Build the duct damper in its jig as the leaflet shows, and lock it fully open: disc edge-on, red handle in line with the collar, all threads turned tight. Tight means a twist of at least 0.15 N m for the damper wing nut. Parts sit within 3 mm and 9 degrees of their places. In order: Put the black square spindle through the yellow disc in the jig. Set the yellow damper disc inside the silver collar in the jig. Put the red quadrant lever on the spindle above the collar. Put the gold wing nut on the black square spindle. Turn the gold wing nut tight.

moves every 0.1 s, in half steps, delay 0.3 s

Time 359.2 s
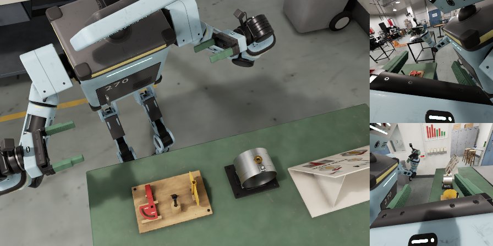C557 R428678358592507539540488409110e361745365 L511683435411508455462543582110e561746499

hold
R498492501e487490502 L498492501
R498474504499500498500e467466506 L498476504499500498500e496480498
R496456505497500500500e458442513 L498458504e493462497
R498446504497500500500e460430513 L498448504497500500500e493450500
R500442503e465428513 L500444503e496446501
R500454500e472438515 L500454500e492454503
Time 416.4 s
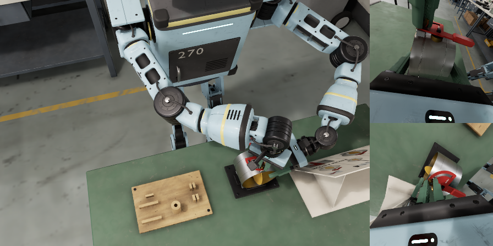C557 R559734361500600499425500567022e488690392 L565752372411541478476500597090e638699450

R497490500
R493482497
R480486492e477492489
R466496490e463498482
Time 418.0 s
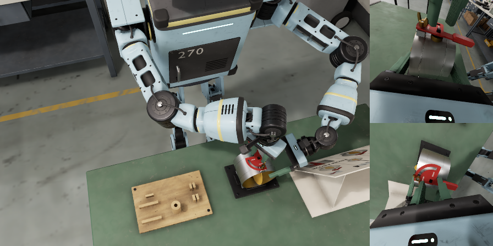C557 R558732369499600500428499570031e486691391 L565752372411540478476500597090e638699450

R472500464
R461500473
R460500492
R466500512
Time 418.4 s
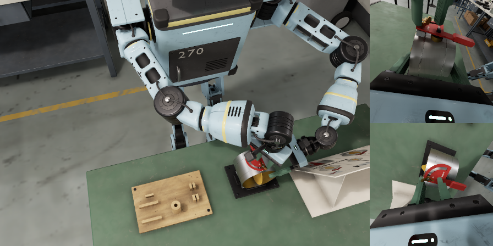C557 R559732363500600500428499570031e488689391 L565752372411541478476500597090e638698450

R479500525
R494500536
R513500540
R528500536
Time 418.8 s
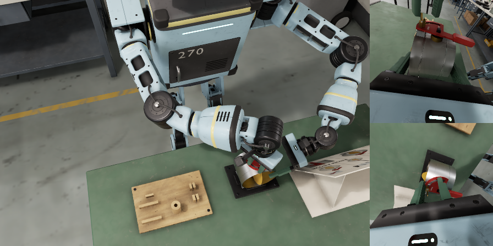C557 R552732361500600500428500570031e480691388 L565752372411541478476500597090e638699450

R537500525
R541500510
R535500490
R523500474
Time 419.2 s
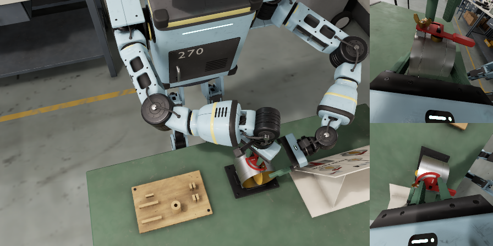C557 R553732368500600500429500570031e480693388 L565752372411540478476500597090e638699450

R506500464
R488500459
R473502465
R461502473
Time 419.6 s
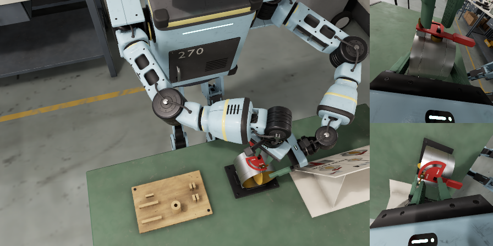C557 R560732367499600500428499570031e488690391 L565752372411540478476500597090e638699450

R460500492e454504481
R465498510
R479498525
R494500536
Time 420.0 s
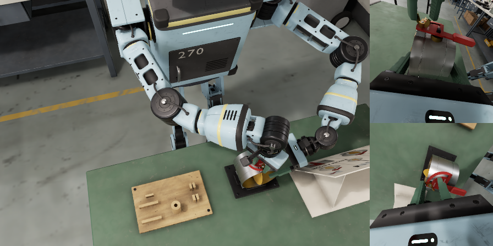C557 R554732360500600500428500570031e482690389 L565752372411541478476500597090e638699450

R513500540
R528500536
R537500525
R541500510
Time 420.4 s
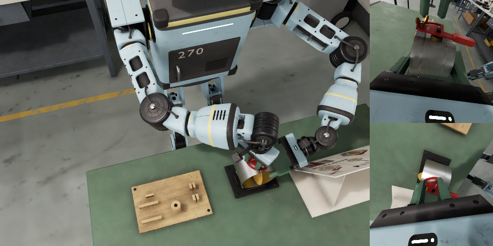C557 R551732365500600500428500570031e478692387 L565752372411540478476500597090e638699450

R534500488
R523500477
R506500467
R489500461
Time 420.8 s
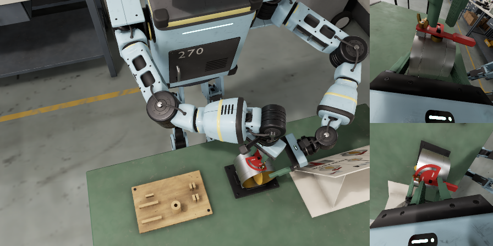C557 R557732370500600500428500570031e484692390 L565752372411540478476500597090e638699450

R473502462
R463502472
R459500490
R465498510
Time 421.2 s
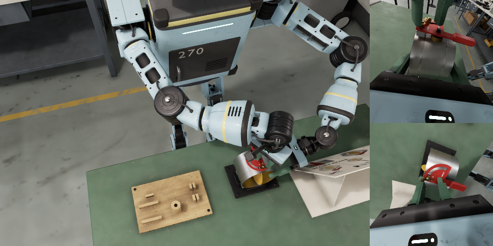C557 R559732363500600501428499570031e488689391 L565752372411541478476500597090e638699450

R479500525
R494500536
R511500539
R525500536
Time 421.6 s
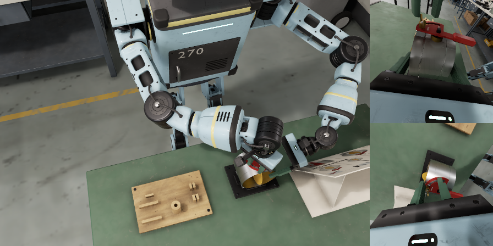C557 R551732361500600500428500570031e479692388 L565752372411541478476500597090e638699450

R537500525
R539498514
R522488507
R503478500
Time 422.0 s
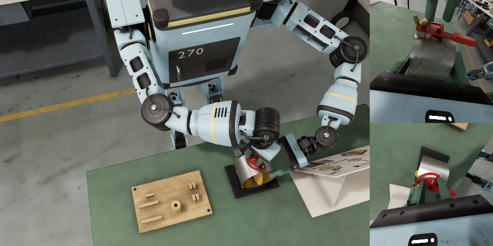C557 R553732368500600500429500570031e480693388 L565752372411540478476500597090e638699450

R501482474
R510496451500500500494
R509508457
R503510473
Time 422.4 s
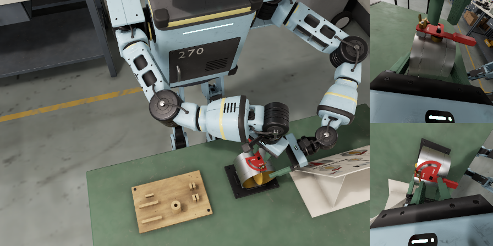C557 R558730370500600500428500570031e485691390 L565752372411541478476500597090e638699450

R498508487
hold
hold
hold
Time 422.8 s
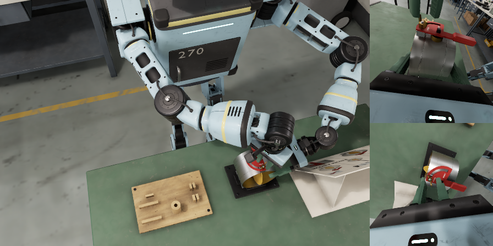C557 R559730362499600500428499570025e489688392 L565752372411540478476500597090e638699450

hold
hold
R500514500
R500526500500500500492
R500522500
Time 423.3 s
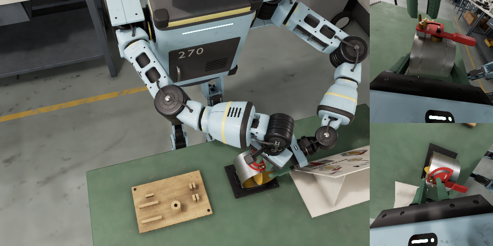C557 R559730361500600500428500570025e489688392 L565752372411541478476500597090e638699450

hold
hold
R501500502500506500483e496494498
R501500502500542500500
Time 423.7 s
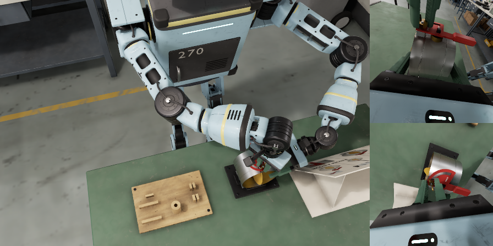C557 R559734361500600500428500570017e489690392 L565752372411541478476500597090e638699450

R500500500500580500500
R500500500501598502500
R500500500501602502500
R500500500501602502500
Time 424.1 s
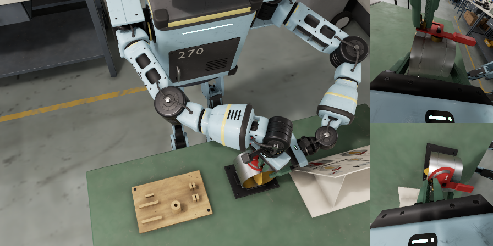C557 R559734361500600500445500584011e489690392 L565752372411540478476500597090e638699450

R500500500501600502500
R499500498501600502500e502502503
R499500498500602503500
R499500498500602503500
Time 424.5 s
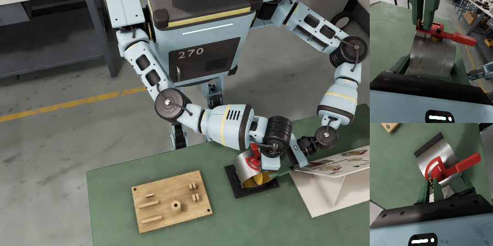C557 R559734361500600500518500598011e489692392 L565752372411541478476500597090e638699450

R499500498501602502500
R499500498501600502500
R499500498500600503500
R499500498500602503500e503504500 L501500502
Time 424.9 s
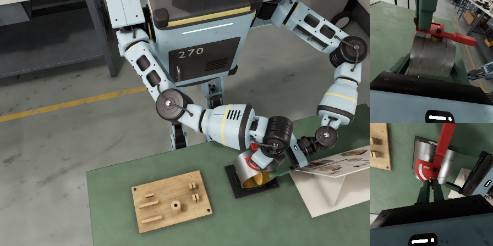C557 R559734361500600500581500559011e490693393 L565752372411541478476500597090e638699450

R499500498500604503500e497494495
R499500498500604503500
R497500500500596503500
R498500501500560500500
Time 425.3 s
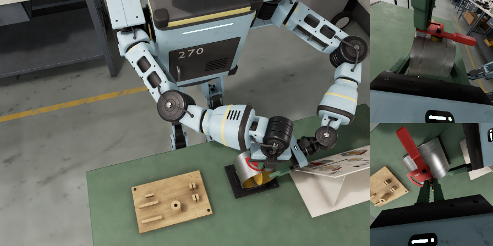C557 R559734361500600500599500487011e491695394 L565752372411541478476500597090e638698450

R500500500500522500500
hold
hold
R500500500500502500522 L500500500500498500516
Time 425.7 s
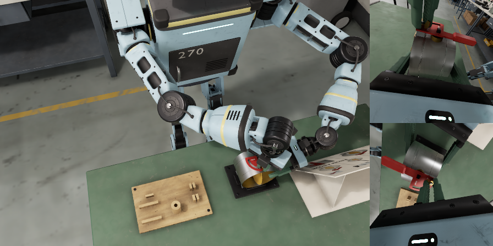C557 R559734361500600500578500438012e491696394 L565752372411541479477500597090e638699450

hold
hold
hold
R500498500 L503498500
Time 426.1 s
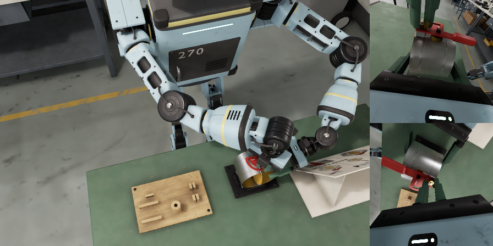C557 R559734361499600500578500437023e491696394 L565752372411541478476500597101e638699450

R500482500e495480493 L510486503
R496464501500500500508e486466488 L519470506
R470450506e456464472 L531454510
R439450511500500500519e421468458 L545446515
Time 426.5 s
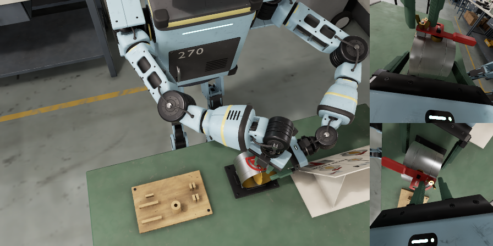C557 R559734361499600500578501437034e491696394 L566751372411541478476500597106e638699450

R414454514e394468455 L558440523500502500500e529460538
R405466518500500500505e387466462 L565444530e530462545
R418474516e403466473 L559452527e525472541
R442482514e431470485 L544468520e516482530
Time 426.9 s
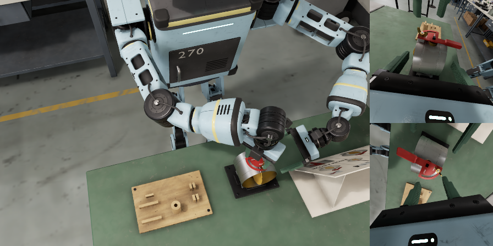C557 R550724363499600499578500437054e482688388 L574741375411541478476500597106e643693455

R466490507503500500500e460478492 L525482511
R484494502e479482498 L512490504
R493500500 L504496499
hold
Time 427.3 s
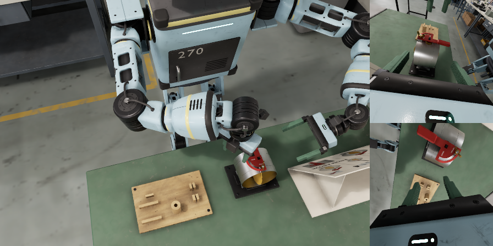C557 R535719366499600499578500437059e462681382 L585732380411541478476500597106e648687463

hold
hold
hold
hold
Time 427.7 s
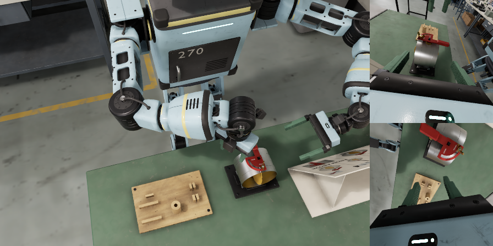C557 R533719366499600500578500437059e459679382 L586731380411541478476500597106e648686464

hold
hold
hold
hold
